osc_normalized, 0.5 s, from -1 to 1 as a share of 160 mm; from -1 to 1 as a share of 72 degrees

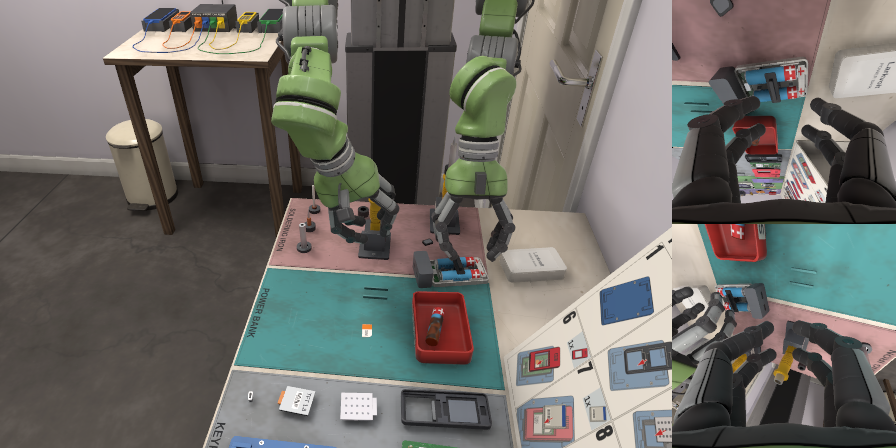R 579 -67 932, -23 34 -91, 3 -94 -35, 20, tips 18 -18 147, 18 18 146, -18 18 146, -18 -18 146. L 581 96 889, 33 1 -95, 3 100 2, 55, tips 18 37 146, 18 -35 146, -18 -30 147, -18 30 146. Base. Camera 1243 -68 1440, -79 -7 -61, -6 100 -3

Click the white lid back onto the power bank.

[0.001, 0.003, -0.001, 0.000, 0.000, 0.000, 0.68, 0.000, 0.000, 0.000, 0.000, 0.000, 0.000, 0.000, 0.000, 0.000, 0.000, 0.000, 0.000, -0.076, 0.328, 0.074, 0.054, 0.079, -0.501, -0.18, 0.000, 0.018, 0.001, 0.000, -0.017, 0.001, 0.000, -0.037, 0.004, 0.000, 0.035, 0.004, 0.000, 0.000, 0.000]
